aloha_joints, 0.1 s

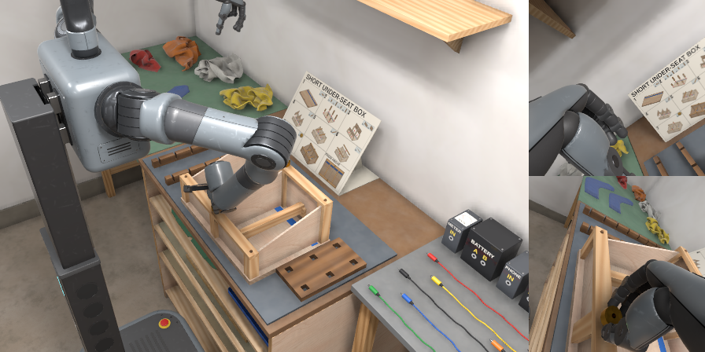R joints 73 68 -135 126 -36 -21 101, 307 -105 148, 0 -1 -100, 45 89 -1, 18, tips 17 28 124, 25 65 125, 6 61 124, -14 43 56. L joints 121 89 -117 97 -83 51 -149, 600 277 510, 0 0 -100, -100 -2 0, 54, tips 17 13 122, 24 -58 126, 6 -57 124, -12 -33 68. Torso joints 884. Base. Camera -204 -1165 1196, 42 66 -62, 84 -54 1
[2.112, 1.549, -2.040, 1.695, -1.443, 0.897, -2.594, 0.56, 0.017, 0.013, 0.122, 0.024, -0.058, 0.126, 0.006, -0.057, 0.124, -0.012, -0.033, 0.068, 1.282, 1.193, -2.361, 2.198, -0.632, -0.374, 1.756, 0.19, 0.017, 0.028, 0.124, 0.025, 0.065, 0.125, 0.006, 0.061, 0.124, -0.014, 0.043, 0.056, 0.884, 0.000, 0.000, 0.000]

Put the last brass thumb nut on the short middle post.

[2.114, 1.549, -2.040, 1.698, -1.446, 0.898, -2.590, 0.56, 0.017, 0.013, 0.122, 0.024, -0.057, 0.126, 0.006, -0.058, 0.124, -0.013, -0.034, 0.068, 1.109, 1.224, -2.256, 2.282, -0.487, -0.634, 1.719, 0.03, 0.021, 0.047, 0.118, 0.024, 0.051, 0.120, 0.006, 0.055, 0.122, -0.013, 0.042, 0.057, 0.884, 0.000, 0.000, 0.000]
